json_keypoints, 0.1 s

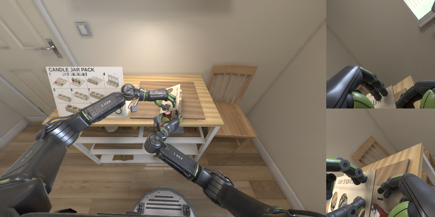R 518 -18 67, 95 17 -27, 17 -98 -5, 72, tips 15 3 124, 24 91 126, 6 90 125, -10 40 66, -22 39 59. L 517 -21 128, 8 -59 -80, -9 79 -60, 22, tips 14 -27 125, 23 -64 125, 6 -64 126, -10 -40 64, -21 -40 58. Base. Head 2 46. Camera 103 4 533, 70 2 -72, 4 -100 0
{"right": {"points": [404.4, -39.0, 99.2, 510.5, 27.2, 69.3, 525.8, -63.8, 64.7], "thumb": [14.8, 3.1, 124.3], "index": [23.5, 90.6, 125.6], "middle": [6.2, 90.3, 125.1], "ring": [-9.8, 40.4, 65.9], "little": [-21.6, 39.1, 59.5]}, "left": {"points": [507.0, 50.3, 223.6, 515.1, -4.3, 115.0, 519.0, -37.9, 140.4], "thumb": [14.4, -26.9, 124.9], "index": [23.3, -64.1, 125.3], "middle": [6.4, -64.2, 125.6], "ring": [-9.6, -39.9, 64.2], "little": [-21.3, -39.8, 57.5]}, "base": [0.0, 0.0, 0.000], "head": [0.035, 0.796]}

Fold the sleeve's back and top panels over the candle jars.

{"right": {"points": [405.3, -39.2, 99.1, 511.5, 26.8, 69.2, 526.7, -63.9, 64.6], "thumb": [15.0, 3.2, 124.2], "index": [23.6, 90.4, 125.7], "middle": [6.3, 89.7, 125.0], "little": [-21.4, 39.1, 59.6]}, "left": {"points": [506.0, 53.8, 221.5, 513.8, -2.8, 113.3, 518.2, -39.2, 143.0], "thumb": [14.3, -22.2, 125.5], "index": [23.3, -64.4, 125.4], "middle": [6.4, -64.5, 125.7], "ring": [-9.6, -39.8, 65.2], "little": [-20.9, -39.4, 58.1]}}
